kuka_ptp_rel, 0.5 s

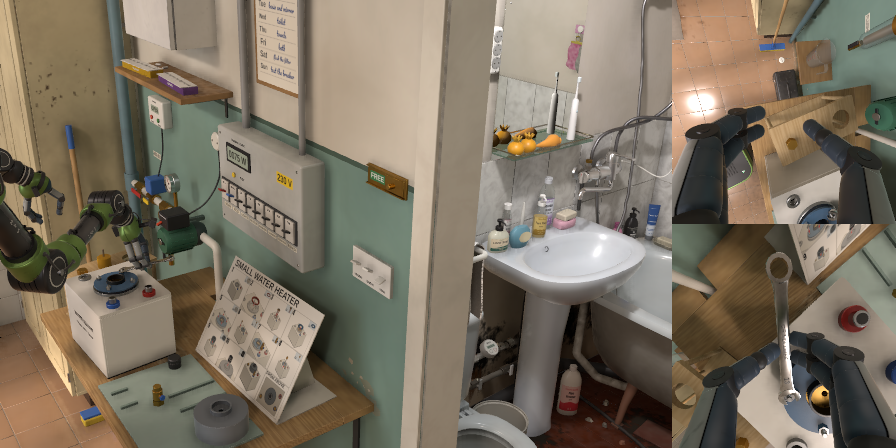R joints -32 25 75 -7 -56 166, 638 72 252, 22 -20 -95, -74 -67 -3, 8, tips 0 -12 144, 12 13 146, -12 13 146. L joints 33 6 111 37 -75 121, 550 440 321, 31 14 -94, 87 -44 22, 42, tips 0 30 146, 12 -28 146, -12 -29 147. Torso joints 841. Base. Camera -408 -1610 1207, 68 62 -40, 67 -74 1

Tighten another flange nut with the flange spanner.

R: PTP_REL {A1 1.56, A2 1.22, A3 -0.91, A4 3.51, A5 0.24, A6 -4.85}
R: GRIP(0.0)
R: SET_index({index_x 0.0, index_y -1.2, index_z -0.5})
L: PTP_REL {A1 -0.04, A2 0.04, A3 -0.08, A4 -0.03, A5 0.04, A6 0.01}
L: GRIP(42.0)
